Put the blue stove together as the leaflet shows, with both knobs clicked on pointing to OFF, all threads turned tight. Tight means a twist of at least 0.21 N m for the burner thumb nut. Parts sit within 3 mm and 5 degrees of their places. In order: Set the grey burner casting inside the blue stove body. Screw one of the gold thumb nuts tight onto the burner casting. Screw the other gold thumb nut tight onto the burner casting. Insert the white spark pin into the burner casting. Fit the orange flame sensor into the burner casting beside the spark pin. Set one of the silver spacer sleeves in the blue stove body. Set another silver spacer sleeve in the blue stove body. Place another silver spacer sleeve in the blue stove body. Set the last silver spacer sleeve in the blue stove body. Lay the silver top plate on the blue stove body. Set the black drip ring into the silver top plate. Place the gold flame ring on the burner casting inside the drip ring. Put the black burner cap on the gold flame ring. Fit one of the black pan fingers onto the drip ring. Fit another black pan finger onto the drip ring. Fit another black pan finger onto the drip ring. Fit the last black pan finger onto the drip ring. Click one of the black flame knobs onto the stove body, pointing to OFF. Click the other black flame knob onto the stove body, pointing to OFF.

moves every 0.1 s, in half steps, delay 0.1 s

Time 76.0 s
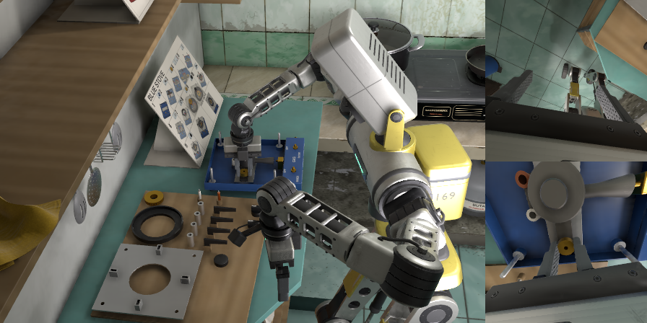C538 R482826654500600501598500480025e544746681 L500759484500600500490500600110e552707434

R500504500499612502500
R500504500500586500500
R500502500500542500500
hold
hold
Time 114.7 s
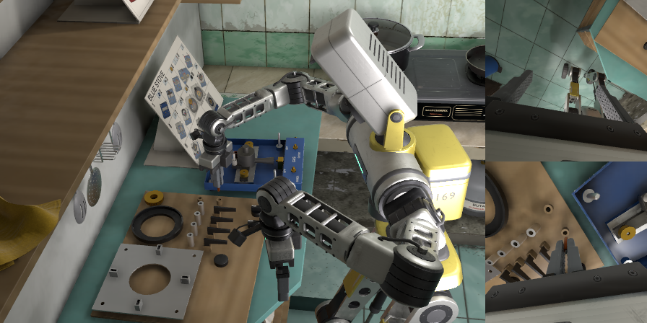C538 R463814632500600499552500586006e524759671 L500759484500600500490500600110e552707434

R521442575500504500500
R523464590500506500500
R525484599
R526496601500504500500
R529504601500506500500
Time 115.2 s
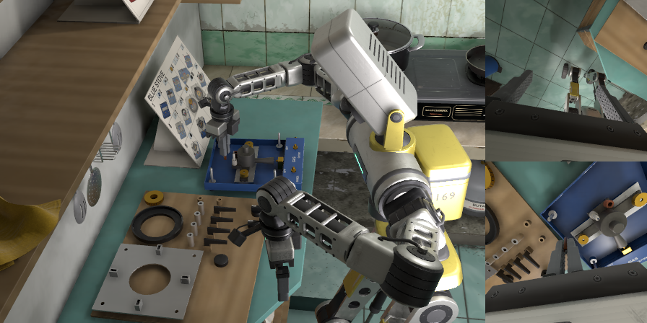C538 R469803655499600499555501583006e536749679 L500759484500600500490500600110e552707434

R528510598
R522524585503504499500
R518536566503506499500
R509540539
R504534517500502500500
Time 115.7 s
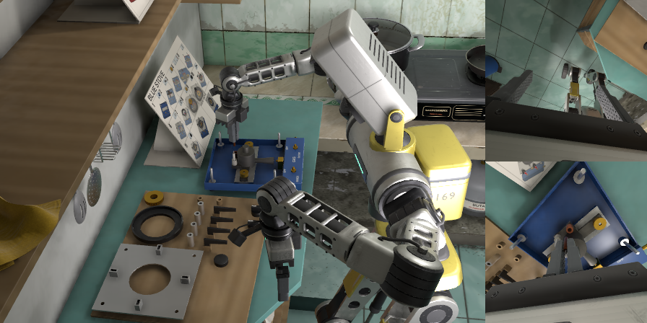C538 R475809677500600500559500581006e546742682 L500759484500600500490500600110e552707434

R502520504
hold
hold
hold
R498508499
R500516500498500499500
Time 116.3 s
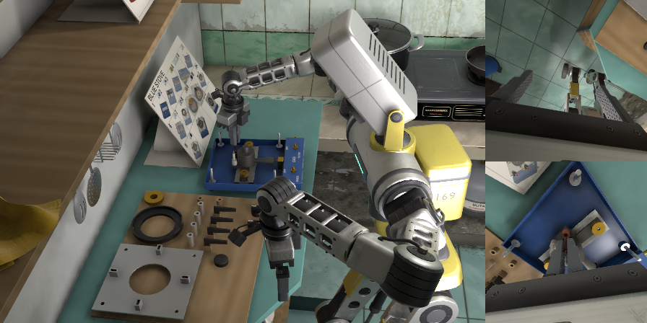C538 R476812678500600500560500580006e546743682 L500759484500600500490500600110e552707434

R500516500
R500512500
R500510500
R500510500
R500510500
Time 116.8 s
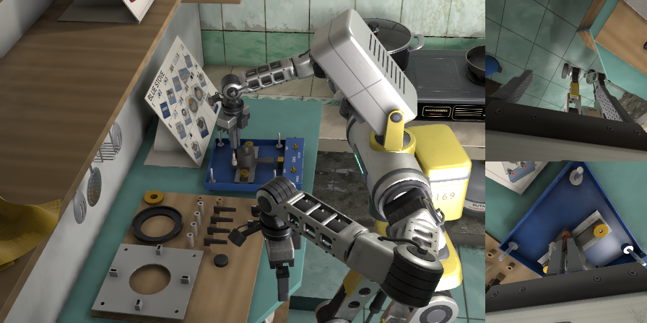C538 R475816678500600499560501580006e546744682 L500759484500600500490500600110e552707434

R500512500
R500514500
R501516498
R501514498
R500508500
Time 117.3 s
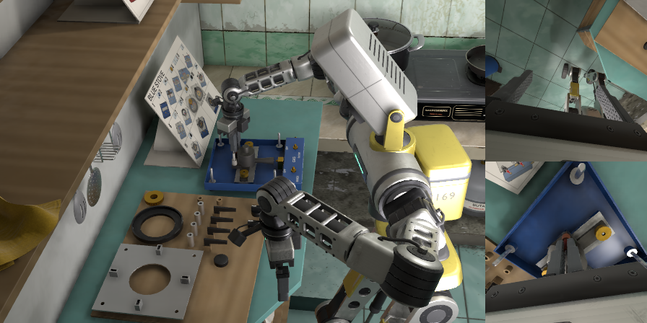C538 R476820678500600499560501580006e545745681 L500759484500600500490500600110e552707434

hold
R500502500
hold
hold
R500502500500500500511
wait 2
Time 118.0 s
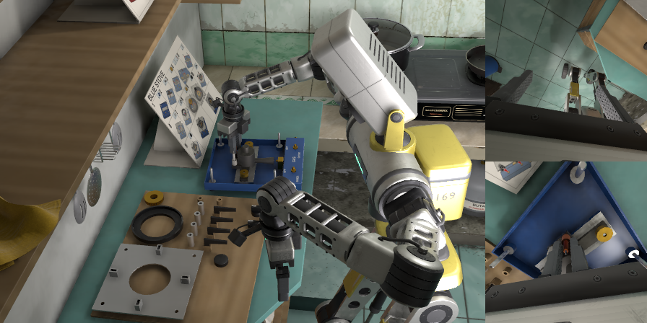C538 R476821678500600499560501580017e545745681 L500759484500600500490500600110e552707434

hold
R500490500
R500476500
R498454496
R495434492
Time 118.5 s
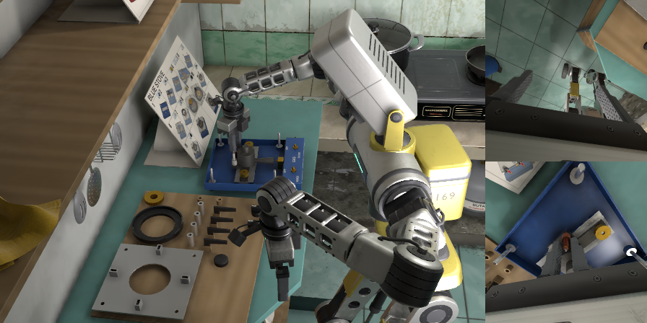C538 R475815678500600499560501580017e546744682 L500759484500600500490500600110e552707434

R489434472500502500515
R478450437
R468470412
R465488402500502500500
R465498402e443528478
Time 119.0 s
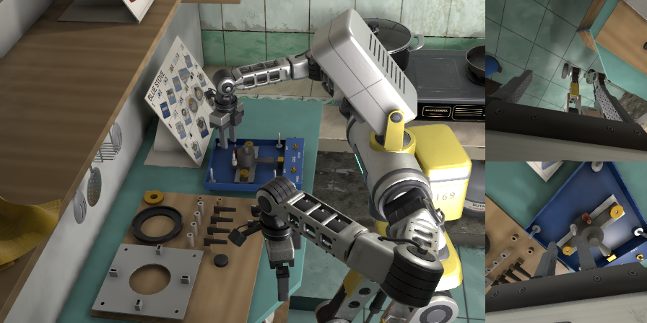C538 R469804661500600499561500579032e539748680 L500759484500600500490500600110e552707434

R465502402e443530474
R466500400500502500500e438530468
R466502400e436530462
R465500402500502500500e434534454
R466500400e437528451
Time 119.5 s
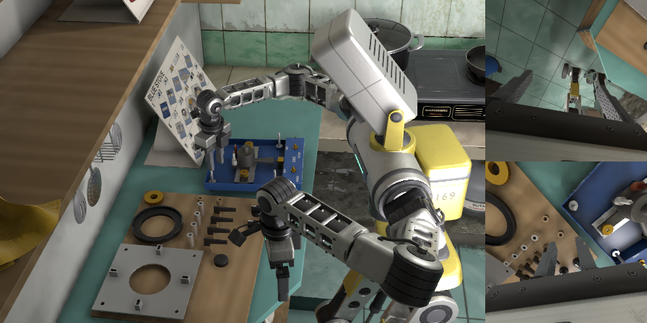C538 R459804634500600500562500578032e522756670 L500759484500600500490500600110e552707434

R466500400e435524442
R465500402500502500500e438518440
R465502402e440516434
R465502402499502502500
R466510403
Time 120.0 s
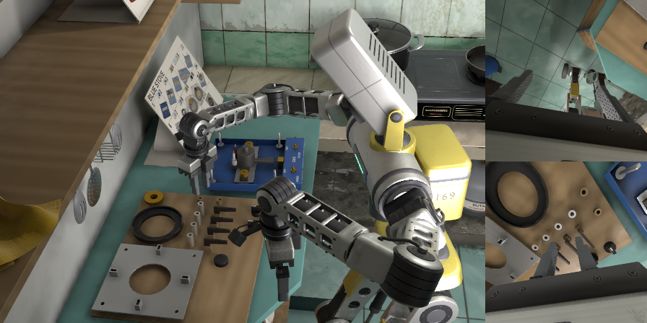C538 R451804609500600500563500578032e507760656 L500759484500600500490500600110e552707434

R467522406500502500500
R470538420
R480554442500502500500
R490558468
R496548488
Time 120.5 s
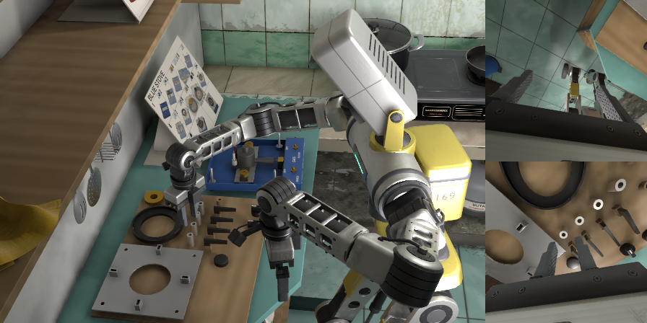C538 R443814588501600500564499576032e497764637 L500759484500600500490500600110e552707434

R498530499
hold
hold
hold
R501514498
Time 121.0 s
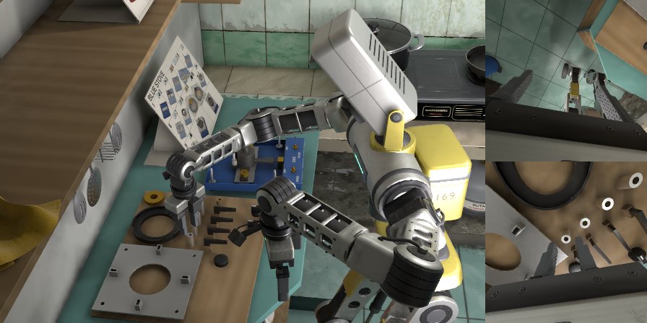C538 R443819588500600500564500576032e497767636 L500759484500600500490500600110e552707434

R501530498500502500500
R501538498
R500536500
R500528500
R500520500
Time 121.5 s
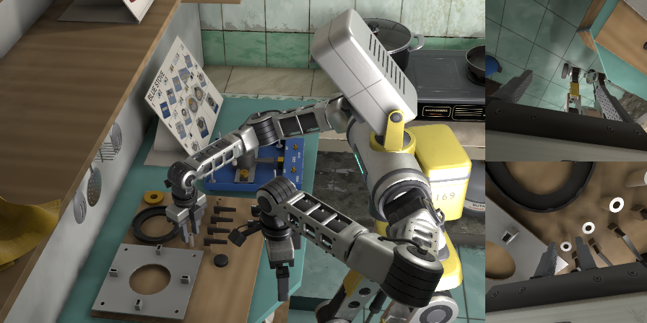C538 R443827588500600500565500576032e498770635 L500759484500600500490500600110e552707434

R500510500
hold
hold
R500500500500500500480
hold
hold
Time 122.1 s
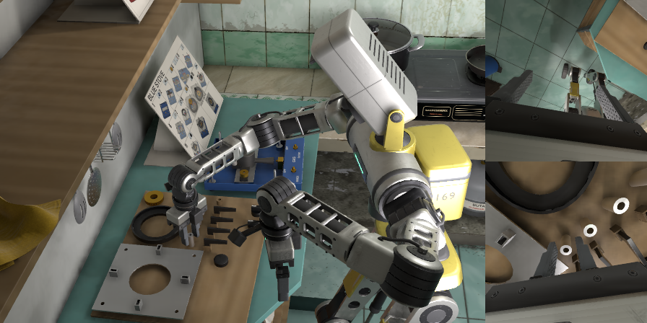C538 R443829588500600500565500576017e498771634 L500759484500600500490500600110e552707434

hold
hold
R500500500500500500494
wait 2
R500484500
R500464500
R501440506
R502426515
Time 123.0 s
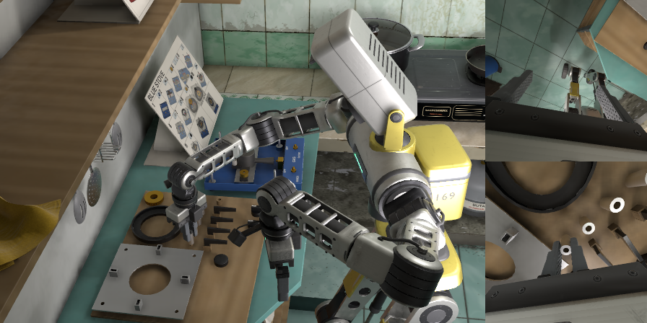C538 R443823588500600500565500576016e498768636 L500759484500600500490500600110e552707434

R507424542500498500500
R512434567
R516452588
R516470598500498500500
R516486602
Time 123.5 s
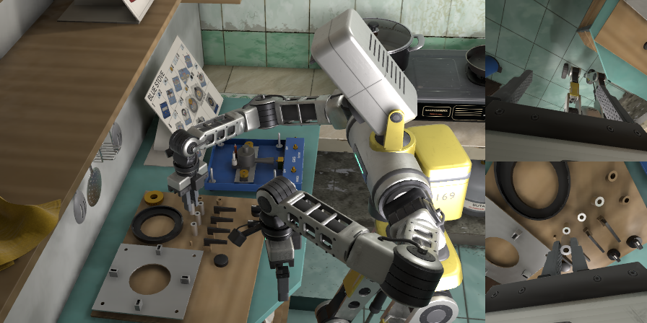C538 R446807601500600500564500577016e501762647 L500759484500600500490500600110e552707434

R518494603
R518498603501498498500
R518500603
R518502603500498500500
R518500603
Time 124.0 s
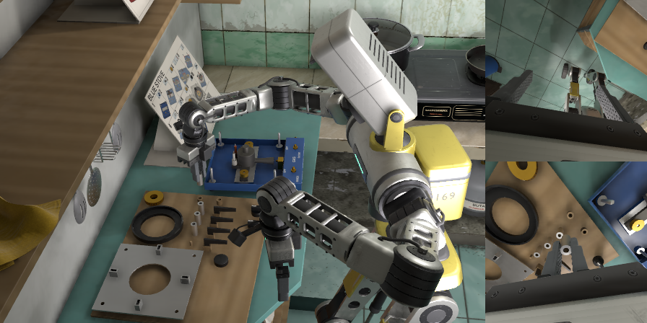C538 R451805632500600500563500578016e517757666 L500759484500600500490500600110e552707434

R518500603
R518500603500498500500
R518500603
R518500603
R518500603503498499500
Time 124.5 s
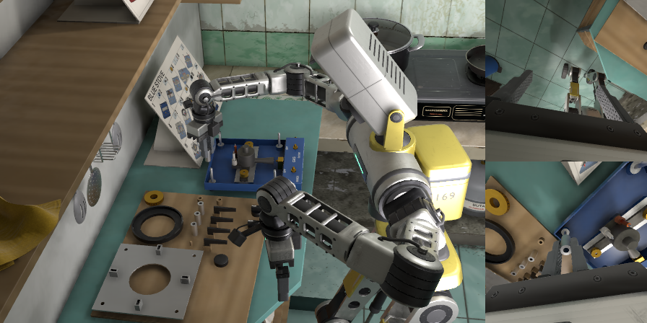C538 R455805658500600499562501579016e526753673 L500759484500600500490500600110e552707434

R518500603
R518500603
R518500603500498500500
R516500595
R514502580
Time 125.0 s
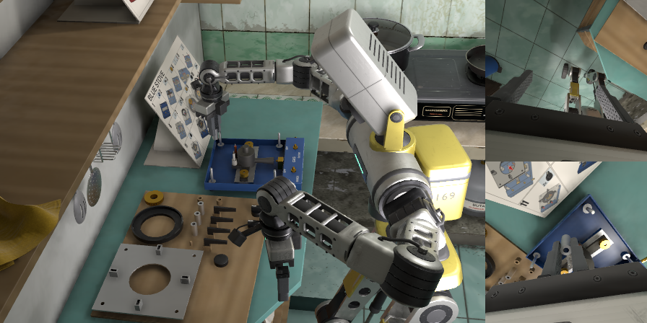C538 R461805689500600499561500580016e532750677 L500759484500600500490500600110e552707434

R510508556
R505512534
R502510515
hold
hold
